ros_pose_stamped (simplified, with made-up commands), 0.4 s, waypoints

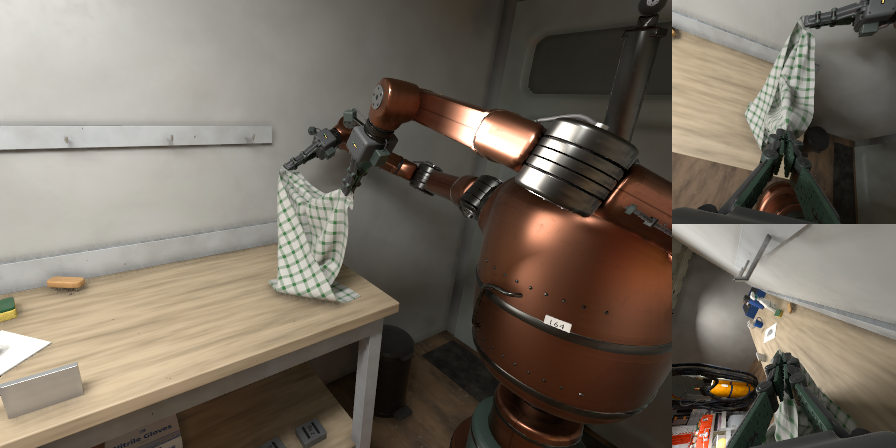R 356 -777 342, 89 3 -46, -31 -70 -65, 2. L 360 -423 350, -6 -59 -81, -100 -1 8, 3. Camera 880 291 558, -53 -78 -33, -84 55 5
right_pose: {position: {x: 0.3556, y: -0.7765, z: 0.3418}, orientation: {x: -0.790, y: 0.323, z: -0.474, w: 0.216}}
right_gripper: {position: 0.0024}
left_pose: {position: {x: 0.3602, y: -0.4231, z: 0.3498}, orientation: {x: 0.682, y: -0.662, z: 0.192, w: 0.243}}
left_gripper: {position: 0.0026}

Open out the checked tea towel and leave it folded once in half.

right_pose: {position: {x: 0.3217, y: -0.8066, z: 0.4197}, orientation: {x: -0.688, y: 0.453, z: -0.513, w: 0.242}}
right_gripper: {position: 0.0053}
left_pose: {position: {x: 0.3358, y: -0.4162, z: 0.4294}, orientation: {x: 0.682, y: -0.660, z: 0.192, w: 0.250}}
left_gripper: {position: 0.0056}
